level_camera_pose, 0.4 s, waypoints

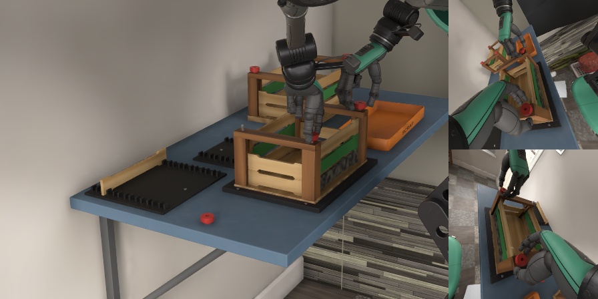R 300 508 1658, 1 100 -1, -96 1 -29, 36, tips 16 21 124, 24 72 126, 7 72 125, -10 40 66, -22 39 59. L 163 506 1450, -1 100 -1, -27 -1 -96, 36, tips 15 -21 124, 24 -72 125, 6 -72 125, -10 -41 66, -21 -39 60. Base. Camera 667, -1 35 94, 100 3 0
R575627665501600499404501471036t500500500i500500500m500500500r500500500l500500500 L541626612499600499473499404036t500500500i500500500m500500500r500500500l500500500 B500500500

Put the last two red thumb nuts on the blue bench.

R575627665502600499402502522036t500500501i500499500 L541626612499600500429499429036i500501500m500501500r500500499
